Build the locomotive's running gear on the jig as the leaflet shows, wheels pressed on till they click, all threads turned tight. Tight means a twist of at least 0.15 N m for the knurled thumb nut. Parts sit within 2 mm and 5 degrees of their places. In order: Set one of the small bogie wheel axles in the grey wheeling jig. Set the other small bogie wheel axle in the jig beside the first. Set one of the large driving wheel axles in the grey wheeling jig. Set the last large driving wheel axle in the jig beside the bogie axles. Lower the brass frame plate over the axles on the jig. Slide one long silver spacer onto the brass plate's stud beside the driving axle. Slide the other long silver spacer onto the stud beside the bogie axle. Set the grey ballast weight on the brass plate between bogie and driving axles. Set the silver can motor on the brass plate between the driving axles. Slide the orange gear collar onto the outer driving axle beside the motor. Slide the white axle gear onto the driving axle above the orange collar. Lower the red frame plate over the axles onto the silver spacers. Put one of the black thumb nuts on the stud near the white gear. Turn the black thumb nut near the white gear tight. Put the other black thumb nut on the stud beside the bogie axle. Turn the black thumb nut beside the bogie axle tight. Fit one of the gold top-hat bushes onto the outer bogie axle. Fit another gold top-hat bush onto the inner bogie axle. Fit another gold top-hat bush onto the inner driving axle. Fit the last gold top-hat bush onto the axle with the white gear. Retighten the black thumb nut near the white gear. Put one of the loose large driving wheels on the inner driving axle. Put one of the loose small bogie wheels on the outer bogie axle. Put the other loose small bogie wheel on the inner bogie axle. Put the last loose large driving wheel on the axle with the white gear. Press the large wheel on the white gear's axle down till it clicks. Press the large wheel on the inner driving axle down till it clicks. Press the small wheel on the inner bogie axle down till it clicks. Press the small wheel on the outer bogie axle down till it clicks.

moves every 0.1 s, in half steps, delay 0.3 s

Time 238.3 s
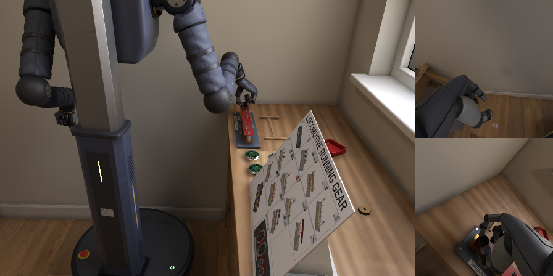C529 R545648596487599496596514522003t507534607i528559609m506545570r490542562l478541556e514606512 L356675584500600500560500420010t515471624i515436626m506456574r490460566l478461559e375592492

Rt509505497i495494496
Ri495494496
Rt508505496
Ri497492496
Rt503497499i498500499
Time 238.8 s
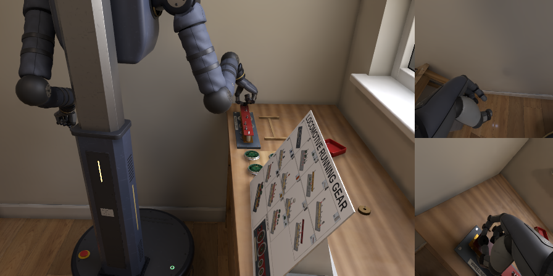C529 R545648595487599496596514523006t512533607i523562609m506545570r490542562l478541556e514606512 L356675584500600500560500420010t515471624i515436626m506456574r490460566l478461559e375592492

Ri499502499
Rt502496500i500504500
Rt499497500i502503500
Rt494499500i506501500
Rt489501500i510498500
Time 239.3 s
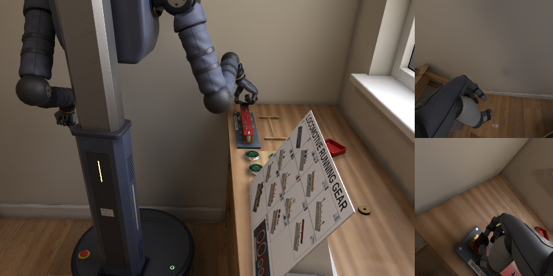C529 R545648596487599496596514523011t517529606i518565608m506545570r490542562l478541556e514606512 L356675584500600500560500420010t515471624i515436626m506456574r490460566l478461559e375592492

Rt488503501i510496500
Rt493504500i506495499
Rt499506500i500493499
Rt505509498i496491498
Rt506509498i495491497
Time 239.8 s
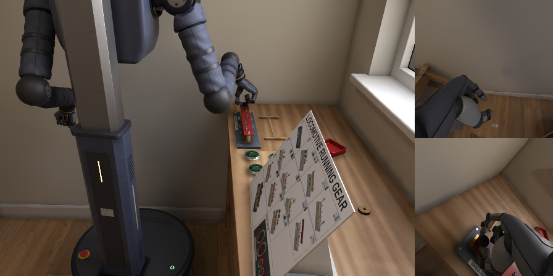C529 R545648596487599496596514522010t505529607i529564609m506545570r490542562l478541556e514606512 L356675584500600500560500420010t515471624i515436626m506456574r490460566l478461559e375592492

Rt506505498i495494497
Rt506505498
Rt507504498
Rt508505497i496495496
Rt509504497i495495496
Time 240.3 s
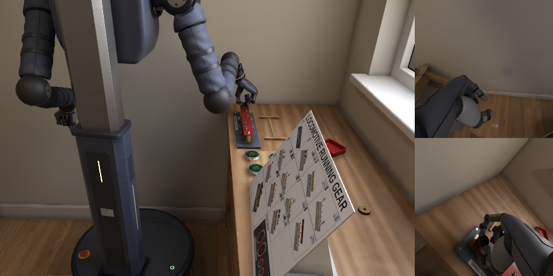C529 R545648596487599496596514522003t507534607i527559609m506545570r490542562l478541556e514606512 L356675584500600500560500420010t515471624i515436626m506456574r490460566l478461559e375592492

Rt509505497i495494496
Rt508505497i495493497
Rt507505496
Ri498492496
Rt502497499i498501499
